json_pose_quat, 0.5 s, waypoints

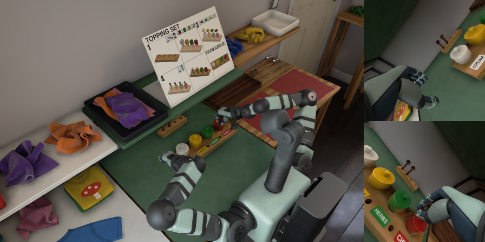R 486 -193 127, 26 3 -97, 96 10 26, 3, tips 13 29 104, 17 43 105, 4 47 106, -11 40 102. L 447 169 134, 25 -3 -97, -96 9 -26, 45, tips 13 -11 105, 18 -68 105, 3 -68 105, -10 -69 102. Base. Camera -198 677 1165, 54 -49 -69, -68 -74 -1
{"right": {"position": [0.486, -0.193, 0.127], "rotation": [0.087, 0.664, 0.736, 0.099], "gripper": 0.003, "thumb": [0.013, 0.029, 0.104], "index": [0.017, 0.043, 0.105], "middle": [0.004, 0.047, 0.106], "ring": [-0.011, 0.040, 0.102]}, "left": {"position": [0.447, 0.169, 0.134], "rotation": [0.085, -0.669, 0.732, -0.096], "gripper": 0.045, "thumb": [0.013, -0.011, 0.105], "index": [0.018, -0.068, 0.105], "middle": [0.003, -0.068, 0.105], "ring": [-0.010, -0.069, 0.102]}, "base": [0.000, 0.000, 0.000]}

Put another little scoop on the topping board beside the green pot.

{"right": {"position": [0.471, -0.193, 0.097], "rotation": [0.079, 0.665, 0.736, 0.092], "gripper": 0.000, "thumb": [0.012, 0.037, 0.101], "index": [0.017, 0.042, 0.105], "middle": [0.004, 0.039, 0.102], "ring": [-0.011, 0.041, 0.102]}, "left": {"gripper": 0.044, "thumb": [0.013, -0.010, 0.104], "middle": [0.003, -0.069, 0.105]}}
